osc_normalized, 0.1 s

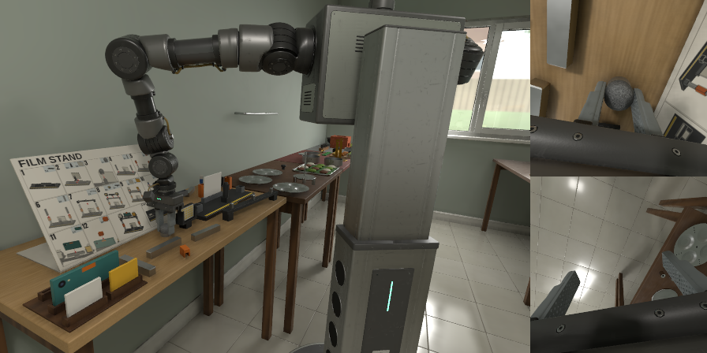R 544 -250 369, 0 0 -100, 0 100 0, 110. L 159 581 22, 0 0 -100, 55 83 0, 34. Camera -754 396 417, 96 -14 -23, -13 -99 4

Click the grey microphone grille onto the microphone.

[0.000, 0.000, 0.000, 0.000, 0.000, 0.000, -1.00, 0.000, 0.001, 0.018, 0.000, 0.000, 0.000, 0.56]
